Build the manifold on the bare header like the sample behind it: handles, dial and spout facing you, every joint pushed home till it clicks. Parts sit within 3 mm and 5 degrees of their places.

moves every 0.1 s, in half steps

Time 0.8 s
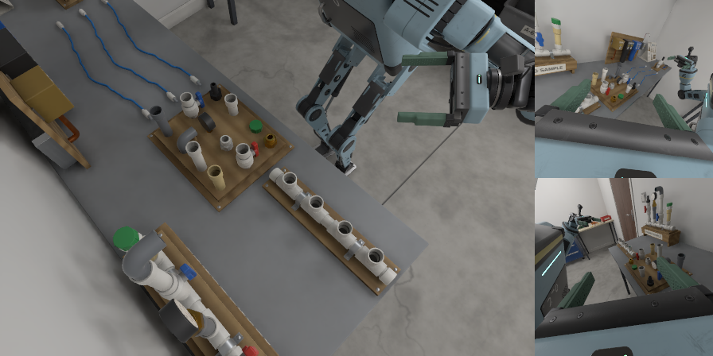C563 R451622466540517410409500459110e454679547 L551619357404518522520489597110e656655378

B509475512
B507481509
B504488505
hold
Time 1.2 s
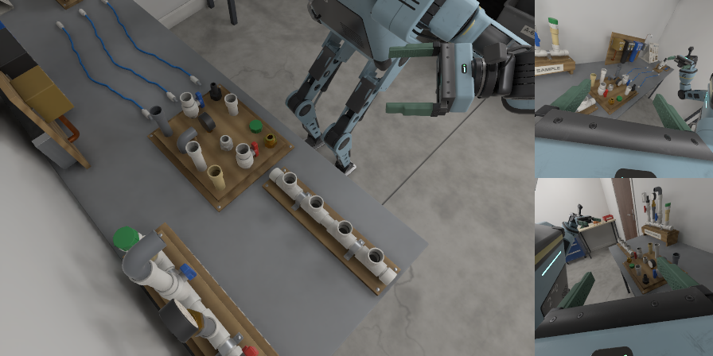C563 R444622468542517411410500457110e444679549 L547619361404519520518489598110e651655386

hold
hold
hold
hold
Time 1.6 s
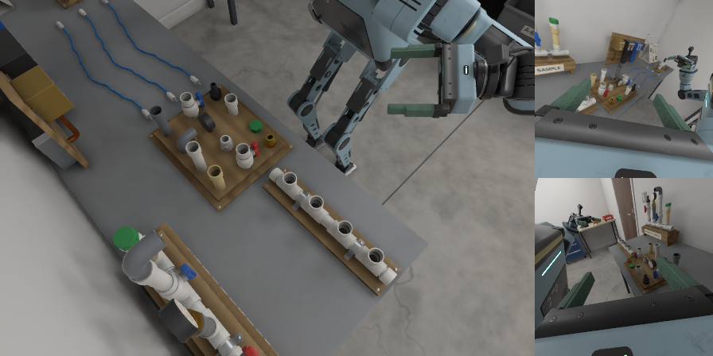C563 R445622467542517411410500457110e445679549 L548619361404518520518489598110e652655386

hold
hold
hold
hold
L498500501
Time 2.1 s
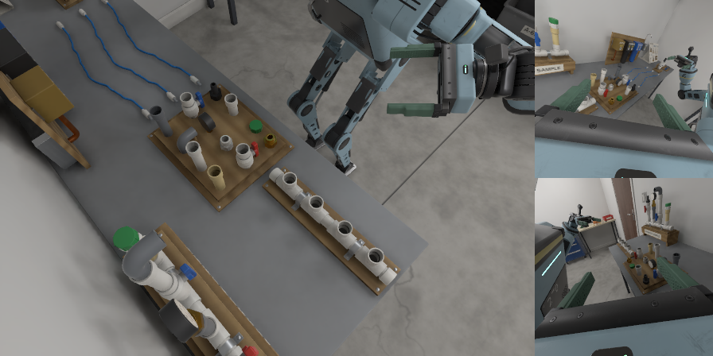C563 R445622467542517411410500457110e445679549 L547619361404518520518489598110e651655386

L498502504503502500500
L497502507506504501500
L496502508507506503500e491512494
L494502509508508501500e489518491
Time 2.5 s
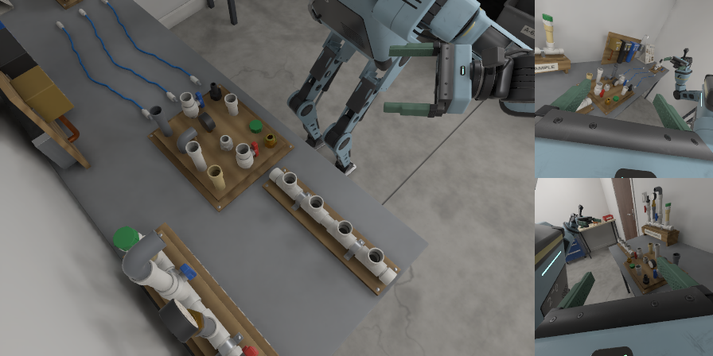C563 R445622467542517411410500457110e445679549 L547619363404516524521485597110e651656385

L494504512510508503500e487518492
L493504515511510502500e489514491
L491504519512512503500e486518491
L490502520512514503500e485520489
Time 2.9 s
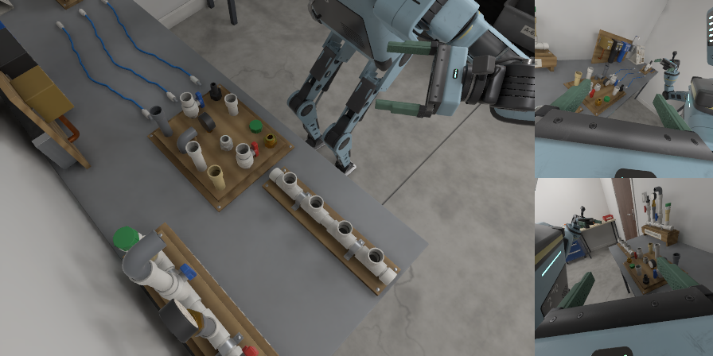C563 R445622467542517411410500457110e445679549 L545620366406512532529478593110e648659384

L489502523514516502500e481522487
L489502523516516501500e476524483
L489502525517518503500e473524483
L487500529517522503500e474524481
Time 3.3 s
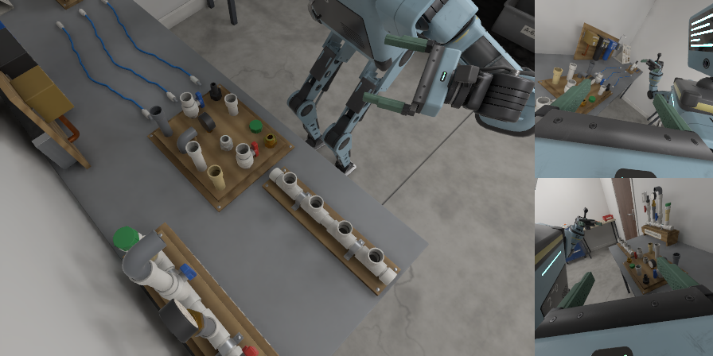C563 R445622467542517411410500457110e445679549 L543620371411506545541468585110e643664380

L486500532515524504500e470522479
L486500532514524502500e468524479
L487498534514524502500e463524480
L486498535513526501500e461522476
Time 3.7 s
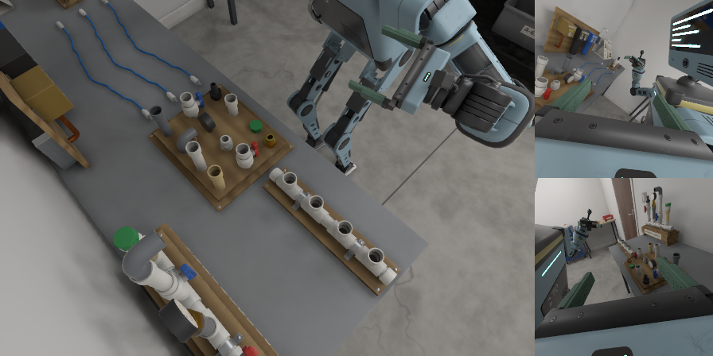C563 R445622467542517411410500457110e444679549 L540620378421499561556460572110e636669376

L485500533511528502500e457520474
L485500533507528503500e456518473
L483500534505528504500e453516472
L481502536502528503500e450514472
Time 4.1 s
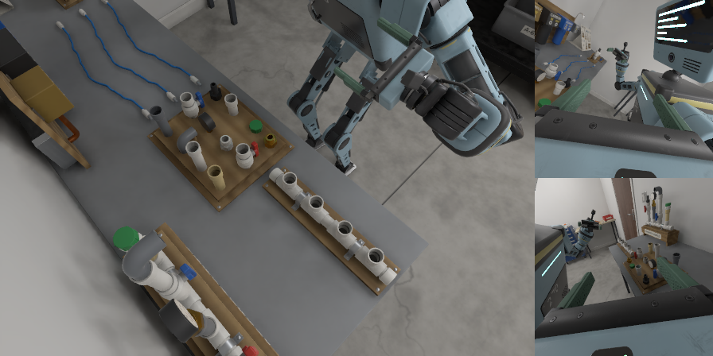C563 R445622467542517411410500457110e444679549 L536620386435494576571458557110e627673370

L478502535502528503500e447510471
L478504535500528503500e447506471
L478504535496528505500e445502471
L478504538495528504500e443498469
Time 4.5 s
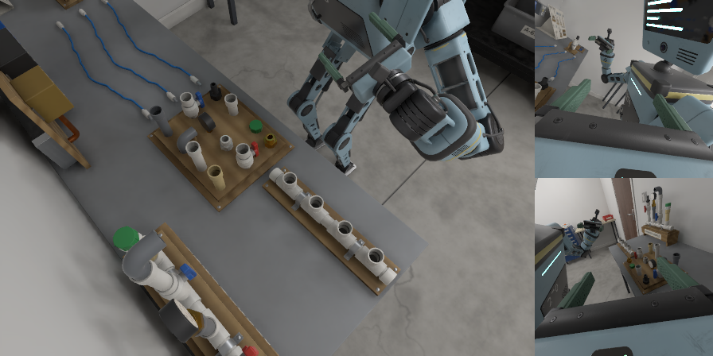C563 R445622467542518411410500457110e445679549 L532621393453493588583461541110e615675364

L479504540494528502500e443494469
L482506540491530501500
L482506540490530503500
L482508540488528501500e444484474
